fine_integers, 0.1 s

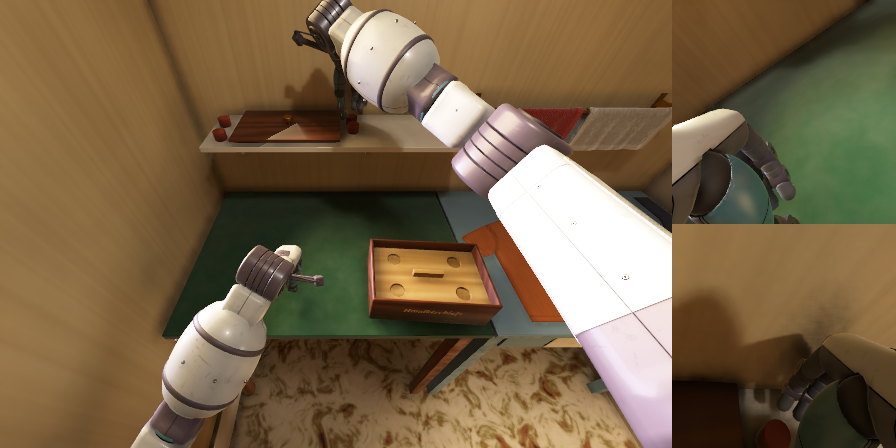R 976 -43 371, 1 -2 -100, 83 -56 2, 51, tips 21 22 153, 30 93 154, 6 94 155. L 580 117 50, 1 1 -100, -100 -5 -1, 17, tips 21 -39 153, 30 -76 154, 6 -77 154. Base. Head 0 46. Camera 188 0 682, 70 0 -72, 0 -100 0
97597,-4328,37071,27599,14607,-53,5127,2140,2175,15328,2978,9320,15450,600,9364,15461,58003,11704,5001,-22667,21565,-78,1681,2130,-3934,15317,2993,-7643,15431,578,-7667,15443,0,0,0,-16,7981

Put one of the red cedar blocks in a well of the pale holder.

97702,-4328,36071,27588,14609,-13,5137,2131,2138,15323,2975,9338,15452,606,9326,15469,58020,11693,5027,-22665,21564,-81,1713,2132,-3927,15334,2992,-7623,15462,577,-7662,15469,1,-3,0,-18,7981
